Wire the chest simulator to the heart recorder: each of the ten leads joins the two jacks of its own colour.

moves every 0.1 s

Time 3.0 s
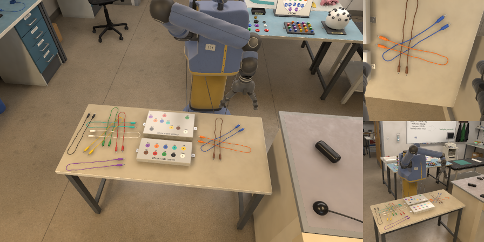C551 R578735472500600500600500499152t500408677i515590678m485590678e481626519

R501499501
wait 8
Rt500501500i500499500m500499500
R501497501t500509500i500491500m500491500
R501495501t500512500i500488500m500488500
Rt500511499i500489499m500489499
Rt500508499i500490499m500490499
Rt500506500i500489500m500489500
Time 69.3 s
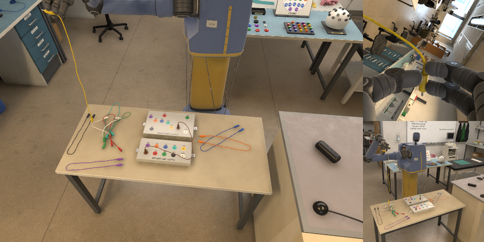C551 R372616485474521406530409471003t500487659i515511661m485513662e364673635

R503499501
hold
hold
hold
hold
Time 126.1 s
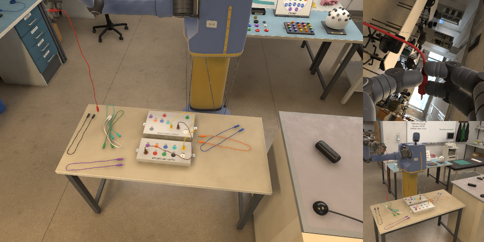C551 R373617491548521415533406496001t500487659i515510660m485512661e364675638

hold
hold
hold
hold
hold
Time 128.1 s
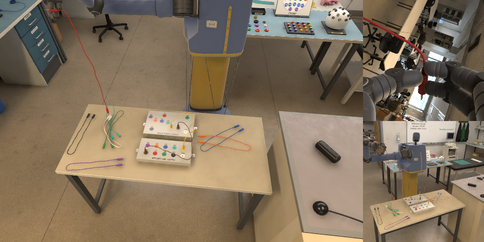C551 R373617491548521415533406496001t500487659i515510660m485512661e364675638

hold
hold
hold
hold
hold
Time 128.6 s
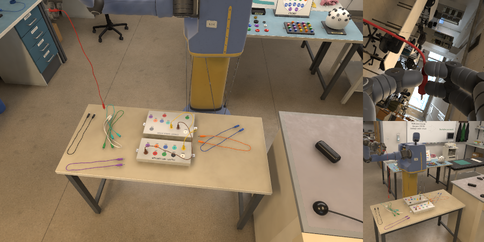C551 R373617491548521415533406496001t500487659i515510660m485512661e364675638

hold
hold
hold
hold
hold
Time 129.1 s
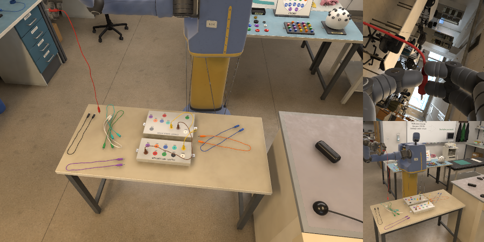C551 R373617491548521415533406496001t500487659i515510660m485512661e364675638

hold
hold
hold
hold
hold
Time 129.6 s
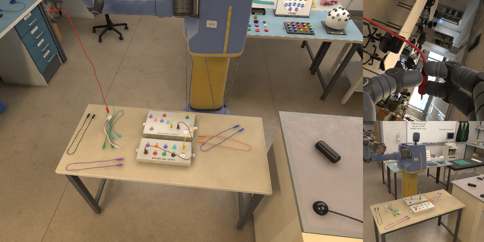C551 R373617491548521415533406496001t500487659i515510660m485512661e364675638

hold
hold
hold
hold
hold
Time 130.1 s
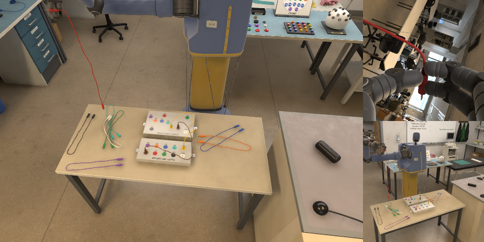C551 R373617491548521415533406496001t500487659i515510660m485512661e364675638

R512512504
R523527506
R531540509e505527533
R535549509501499500500
R532557507503498500500
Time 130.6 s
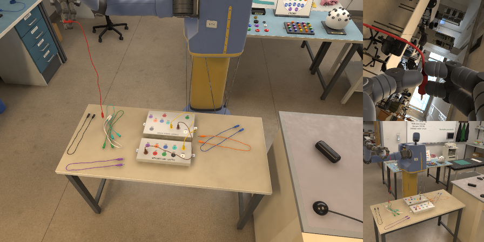C551 R385632494548522415534406495001t500487659i515510660m485512661e366684650

R526561505504498500500e508519530
R517564504506498501500e507514524
R510565501507497501500e505510516
R507564493509497501500e502502506
R509562484510497501500e499493497
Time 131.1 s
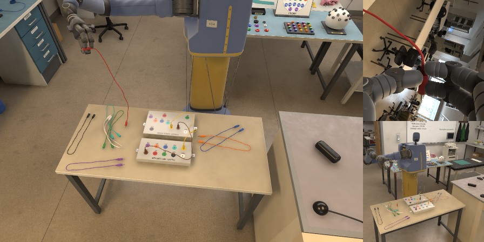C551 R393667493551531420535407486001t500487659i515510660m485512661e369690660

R514558474510496501500e495486484
R518553466510496501500e492483471
R521548461510497502500
R522546459510497502500
R522545458510498502500
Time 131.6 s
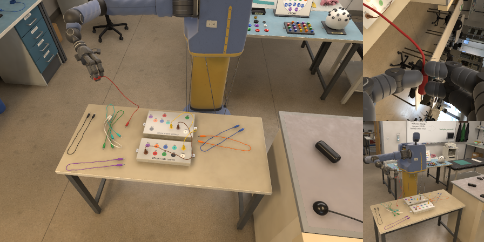C551 R401696475555546430538412472001t500487659i515510660m485512661e365680644

R522545458509498501500
R522545458508498501500
R522545458507498501500
R522545458505499501500
R522545459504500501500
